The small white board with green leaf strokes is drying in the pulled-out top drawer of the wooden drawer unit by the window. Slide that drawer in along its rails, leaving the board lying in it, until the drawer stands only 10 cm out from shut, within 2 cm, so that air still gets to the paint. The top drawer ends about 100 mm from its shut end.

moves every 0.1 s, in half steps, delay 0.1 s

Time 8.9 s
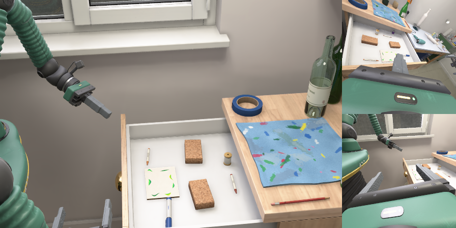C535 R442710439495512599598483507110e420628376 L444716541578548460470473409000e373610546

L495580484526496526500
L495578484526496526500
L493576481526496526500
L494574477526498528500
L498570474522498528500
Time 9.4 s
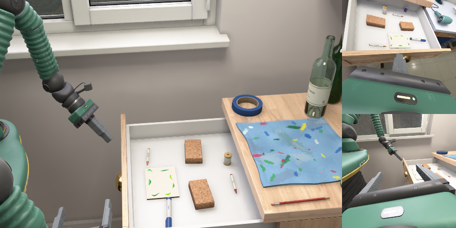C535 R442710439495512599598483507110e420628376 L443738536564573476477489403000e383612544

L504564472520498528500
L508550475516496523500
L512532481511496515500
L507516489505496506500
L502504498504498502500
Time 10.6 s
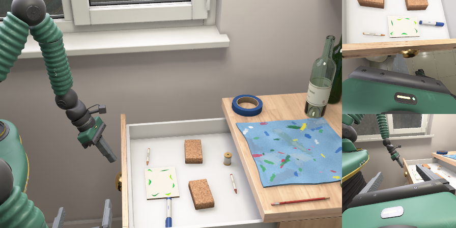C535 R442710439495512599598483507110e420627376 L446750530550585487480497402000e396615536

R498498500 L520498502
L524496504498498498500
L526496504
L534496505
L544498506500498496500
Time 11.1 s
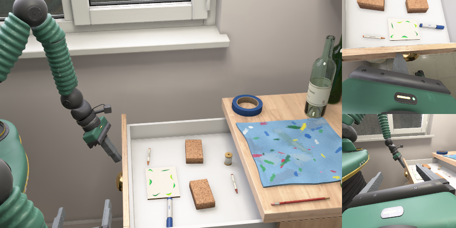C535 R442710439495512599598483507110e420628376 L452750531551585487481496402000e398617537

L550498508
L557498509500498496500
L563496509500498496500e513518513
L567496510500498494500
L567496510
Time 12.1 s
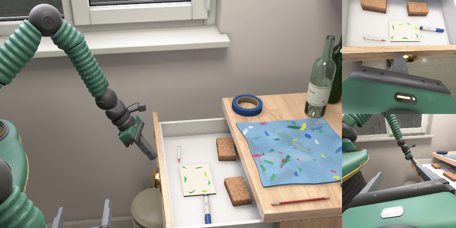C535 R442710439495512599598483507110e420627376 L484750534555583489485497401000e407628542

L566496507500496496500
L568496508500496496500
L568496508498498494500
L568496508498498494500
L566496507500498494500
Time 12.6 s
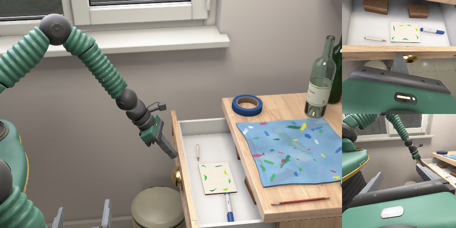C535 R442710439495512599598483507110e420627376 L502750536558581490487497401000e411638546

L566498507500498494500
L568498508500496494500
L566498507
L564498507500498496500
L558496507498498496500e521546494
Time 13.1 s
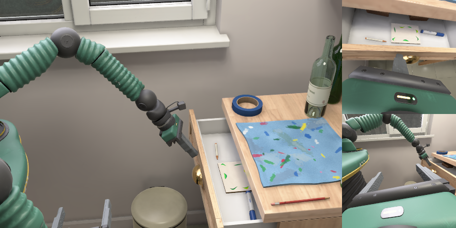C535 R442710439495512599598483507110e420627376 L520751538561579492490498401000e417651549

L550496506500498496500e521540490
L540496505500498496500
L532496505500498496500
L522496504500498496500
L514496501
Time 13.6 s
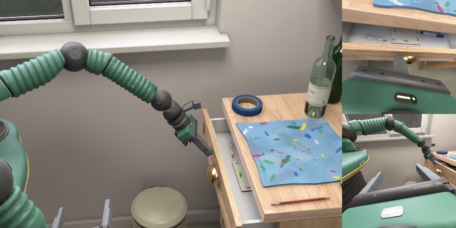C535 R442710439495512599598483507110e420627376 L531751539562578493492498400000e420659547

hold
hold
hold
hold
hold
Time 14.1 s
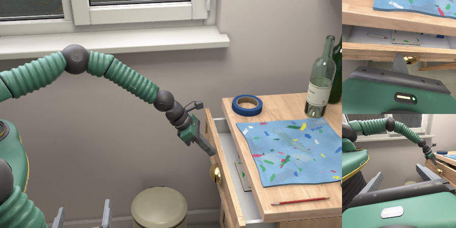C535 R442710439495512599598483507110e420627376 L532751540563578493492498400000e421660546

hold
hold
hold
L480492498500500498540
L456486494500500498540
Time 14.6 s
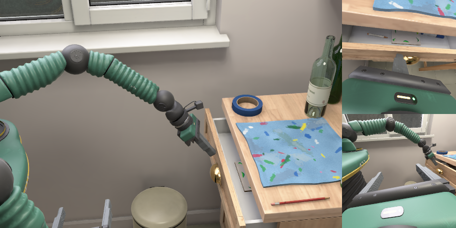C535 R442710439495512599598483507110e420627376 L532750540563577493492498400000e420658547

L430480492500500500540
L416472491500500500540
L412464491500500500540
L415458489500500502540
L423452488500500502540
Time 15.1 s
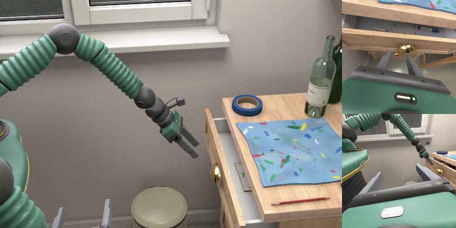C535 R442710439495512599598483507110e420627376 L514744538564576494492498400067e412634542

L433450490500500502536
L452456494
L470468496
L484484497
L494494498
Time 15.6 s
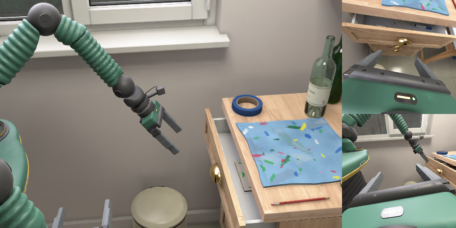C535 R442710439495512599598483507110e420627376 L501733536564577494493498400110e404623539

hold
hold
hold
hold
L496496500
L496494500
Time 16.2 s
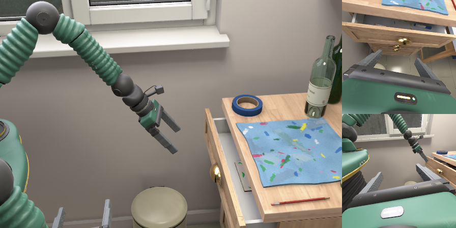C535 R442710439495512599598483507110e420627376 L500733536563577494492498400110e404623539

hold
hold
hold
hold
hold
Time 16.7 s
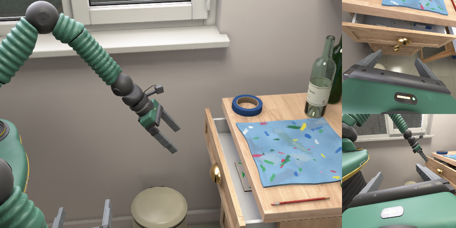C535 R442710439495512599598483507110e420627376 L500733536563577494493498400110e403623540

hold
hold
hold
hold
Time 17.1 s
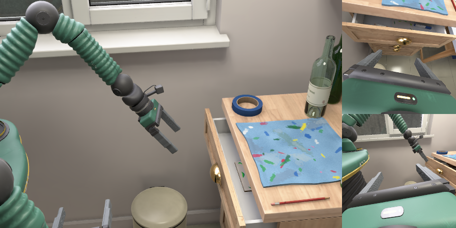C535 R442710439495512599598483507110e420627376 L500733536563577494492498400110e403623540

hold
hold
hold
hold
hold
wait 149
done
